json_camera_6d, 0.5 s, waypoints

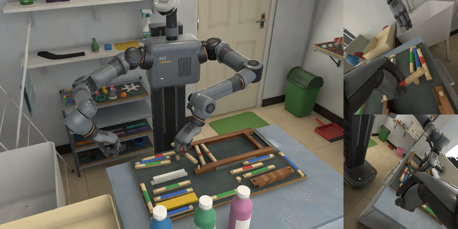R -256 162 1222, 1 86 52, 93 -20 31, 4, tips 17 37 124, 24 57 125, 6 57 125, -13 40 66. L 50 156 1259, 2 83 56, 76 -38 53, 12, tips 17 -32 123, 25 -60 124, 6 -61 124, -14 -42 57. Base. Camera 1748, -2 -86 -52
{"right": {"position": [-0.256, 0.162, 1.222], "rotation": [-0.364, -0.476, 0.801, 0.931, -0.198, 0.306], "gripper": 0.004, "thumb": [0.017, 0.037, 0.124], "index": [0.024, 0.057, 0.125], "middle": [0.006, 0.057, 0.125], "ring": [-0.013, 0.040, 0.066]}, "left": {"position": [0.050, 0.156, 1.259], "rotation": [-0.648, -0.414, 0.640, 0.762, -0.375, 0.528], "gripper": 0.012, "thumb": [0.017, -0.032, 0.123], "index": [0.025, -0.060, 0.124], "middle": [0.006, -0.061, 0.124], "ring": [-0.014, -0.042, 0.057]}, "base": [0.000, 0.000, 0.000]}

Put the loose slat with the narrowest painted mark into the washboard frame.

{"right": {"position": [-0.257, 0.162, 1.222], "rotation": [-0.364, -0.476, 0.800, 0.931, -0.198, 0.306], "gripper": 0.004, "thumb": [0.017, 0.037, 0.124], "index": [0.024, 0.057, 0.125], "middle": [0.006, 0.057, 0.125], "ring": [-0.013, 0.040, 0.066]}, "left": {"position": [0.080, 0.157, 1.277], "rotation": [-0.354, -0.536, 0.766, 0.935, -0.210, 0.285], "gripper": 0.000, "thumb": [0.018, -0.039, 0.122], "index": [0.025, -0.056, 0.123], "middle": [0.006, -0.057, 0.123], "ring": [-0.013, -0.042, 0.057]}, "base": [0.000, 0.000, 0.000]}
